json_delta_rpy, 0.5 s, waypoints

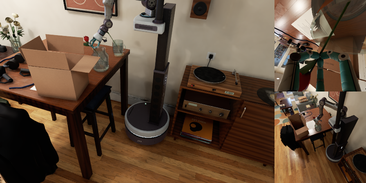R 433 307 1118, 49 40 -77, -57 82 6, 4, tips 0 -10 111, 7 4 111, -8 4 110. Camera -369 1528 1729, 25 -77 -59, -94 -33 3

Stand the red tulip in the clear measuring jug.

{"arm": {"position": {"x": 36.1, "y": 17.9, "z": 35.0}, "rotation": {"roll": -3.0, "pitch": 6.3, "yaw": -3.3}, "grip": 0.00, "thumb": {"thumb_x": 0.0, "thumb_y": 4.7, "thumb_z": -2.7}, "index": {"index_x": -3.2, "index_y": -4.1, "index_z": -3.3}, "middle": {"middle_x": 2.0, "middle_y": -2.0, "middle_z": -1.0}}}
